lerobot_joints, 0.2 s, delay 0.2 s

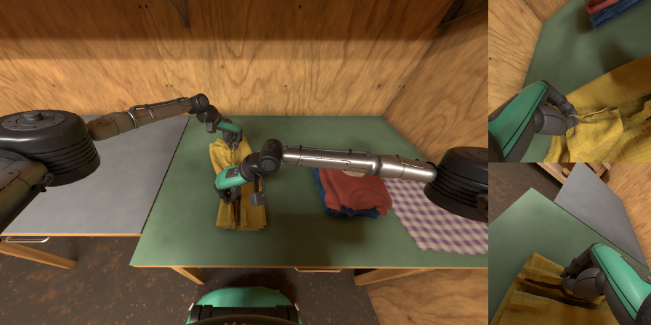R joints 80 35 -93 109 77 -46 -7, 400 47 839, -1 1 -100, 16 99 1, 0, tips 16 41 125, 23 50 126, 4 48 126, -12 46 122, -27 49 109. L joints 91 21 -101 54 121 -48 -50, 633 44 849, 0 0 -100, -36 93 0, 0, tips 16 -39 125, 21 -52 126, 8 -51 127, -13 -47 122, -28 -49 110. Torso joints 242. Base. Head 0 40. Camera 140 0 1293, 68 0 -74, 0 -100 0
{"right_j1.pos": 80.0, "right_j2.pos": 35.5, "right_j3.pos": -92.6, "right_j4.pos": 109.4, "right_j5.pos": 77.4, "right_j6.pos": -45.9, "right_j7.pos": -7.3, "right_grip.pos": 0, "right_thumb_x.pos": 15.8, "right_thumb_y.pos": 40.8, "right_thumb_z.pos": 124.9, "right_index_x.pos": 23.1, "right_index_y.pos": 50.5, "right_index_z.pos": 125.8, "right_middle_x.pos": 4.5, "right_middle_y.pos": 48.1, "right_middle_z.pos": 126.2, "right_ring_x.pos": -12.3, "right_ring_y.pos": 46.5, "right_ring_z.pos": 122.0, "right_little_x.pos": -27.3, "right_little_y.pos": 48.8, "right_little_z.pos": 109.3, "left_j1.pos": 90.7, "left_j2.pos": 20.7, "left_j3.pos": -100.5, "left_j4.pos": 53.6, "left_j5.pos": 121.1, "left_j6.pos": -48.4, "left_j7.pos": -49.7, "left_grip.pos": 0, "left_thumb_x.pos": 16.2, "left_thumb_y.pos": -39.4, "left_thumb_z.pos": 125.2, "left_index_x.pos": 20.6, "left_index_y.pos": -52.2, "left_index_z.pos": 125.9, "left_middle_x.pos": 7.7, "left_middle_y.pos": -50.7, "left_middle_z.pos": 127.2, "left_ring_x.pos": -12.8, "left_ring_y.pos": -46.7, "left_ring_z.pos": 121.5, "left_little_x.pos": -27.9, "left_little_y.pos": -48.8, "left_little_z.pos": 109.6, "t1.pos": 241.8, "forward.pos": 0.0, "left.pos": 0.0, "turn_left.pos": 0.0, "pan.pos": 0.0, "tilt.pos": 40.2}

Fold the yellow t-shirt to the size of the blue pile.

{"right_j1.pos": 82.2, "right_j2.pos": 33.3, "right_j3.pos": -92.7, "right_j4.pos": 109.0, "right_j5.pos": 78.1, "right_j6.pos": -46.7, "right_j7.pos": -5.2, "right_grip.pos": 0, "right_thumb_x.pos": 19.1, "right_thumb_y.pos": 73.5, "right_thumb_z.pos": 107.9, "right_index_x.pos": 18.5, "right_index_y.pos": 32.0, "right_index_z.pos": 116.9, "right_middle_x.pos": 4.5, "right_middle_y.pos": 38.6, "right_middle_z.pos": 120.9, "right_ring_x.pos": -12.2, "right_ring_y.pos": 46.4, "right_ring_z.pos": 122.0, "right_little_x.pos": -28.0, "right_little_y.pos": 48.8, "right_little_z.pos": 109.2, "left_j1.pos": 93.1, "left_j2.pos": 24.9, "left_j3.pos": -99.7, "left_j4.pos": 57.2, "left_j5.pos": 120.7, "left_j6.pos": -50.6, "left_j7.pos": -48.7, "left_grip.pos": 0, "left_thumb_x.pos": 19.5, "left_thumb_y.pos": -73.6, "left_thumb_z.pos": 107.7, "left_index_x.pos": 19.5, "left_index_y.pos": -34.1, "left_index_z.pos": 117.8, "left_middle_x.pos": 4.8, "left_middle_y.pos": -37.6, "left_middle_z.pos": 120.0, "left_ring_x.pos": -12.8, "left_ring_y.pos": -46.6, "left_ring_z.pos": 121.5, "left_little_x.pos": -27.1, "left_little_y.pos": -49.5, "left_little_z.pos": 109.6, "t1.pos": 241.7, "forward.pos": 0.2, "left.pos": -0.1, "turn_left.pos": 0.0, "pan.pos": 0.1, "tilt.pos": 40.2}
